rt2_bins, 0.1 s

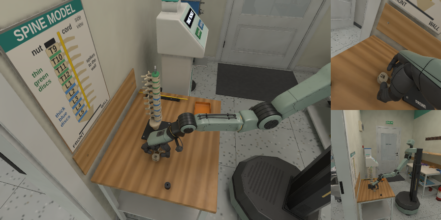R 642 531 29, -2 11 -99, 91 41 3, 27, tips 22 24 129, 22 88 131, 8 52 89, -13 48 79. Base. Camera 312 887 825, 43 -56 -71, -80 -60 -1

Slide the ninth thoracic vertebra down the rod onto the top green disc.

0 128 128 122 128 128 128 195 128 128 128 128 128 128 128 128 128 128 128 128 128 128 128
